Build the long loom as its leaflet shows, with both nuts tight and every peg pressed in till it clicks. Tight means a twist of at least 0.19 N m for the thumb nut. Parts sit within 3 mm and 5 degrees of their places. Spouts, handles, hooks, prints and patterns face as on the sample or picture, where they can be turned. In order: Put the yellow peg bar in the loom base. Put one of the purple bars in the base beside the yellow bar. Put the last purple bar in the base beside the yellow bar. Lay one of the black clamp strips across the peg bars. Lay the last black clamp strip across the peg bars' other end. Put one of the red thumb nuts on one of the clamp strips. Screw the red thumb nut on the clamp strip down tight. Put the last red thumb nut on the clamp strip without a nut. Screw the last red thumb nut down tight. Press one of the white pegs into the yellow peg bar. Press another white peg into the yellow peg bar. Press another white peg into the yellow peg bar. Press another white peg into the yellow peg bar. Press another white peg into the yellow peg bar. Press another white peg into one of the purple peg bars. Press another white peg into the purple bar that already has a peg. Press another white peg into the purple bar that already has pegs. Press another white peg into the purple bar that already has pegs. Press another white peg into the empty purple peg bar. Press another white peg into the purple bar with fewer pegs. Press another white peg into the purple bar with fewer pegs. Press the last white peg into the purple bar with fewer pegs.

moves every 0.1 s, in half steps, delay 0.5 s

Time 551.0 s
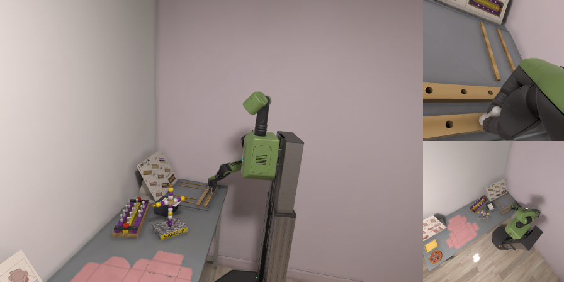C516 R513713684500600500434500575000t515537624i516557625m506544564r490542556e597648694

R498456501e500458500
R498460501e500460497
R500466500e503466493
R500480500e503480493
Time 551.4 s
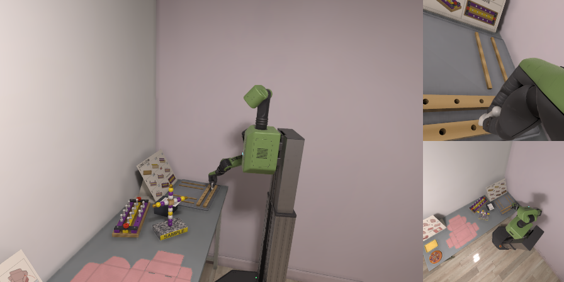C516 R514702684499600500434499575000t515537624i516557625m506545563r490543556e597639694

hold
hold
hold
hold
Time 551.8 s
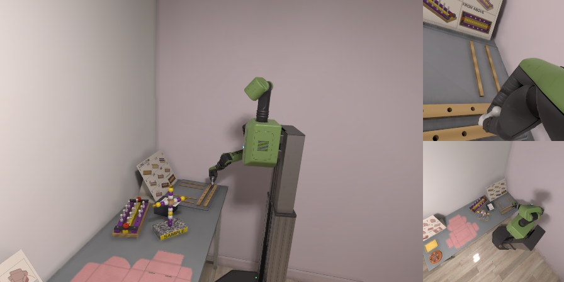C516 R514693684499600500434499575000t515537624i516557625m506545563r490543556e597628694

hold
B499500504
B497500511
B494500519
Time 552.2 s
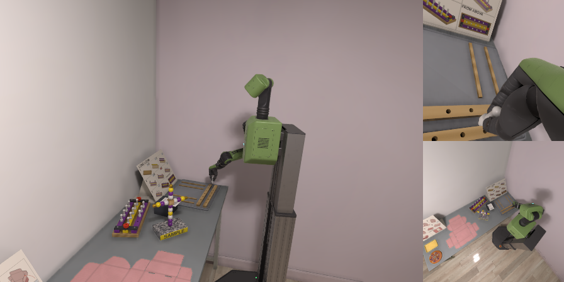C516 R513692684500600500434500575000t515537624i516557625m506545563r490543556e597626693

B492500527
R501498497t503511497 B489500535
B487500542
B485499549
B484499555
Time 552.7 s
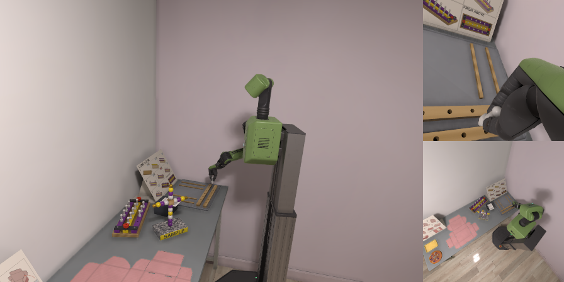C516 R513692683500600500433500575000t515537624i516557625m506545563r490543556e597626693

R497500499 B482499560
B480499564
B479499570
Rt501511496 B478498574
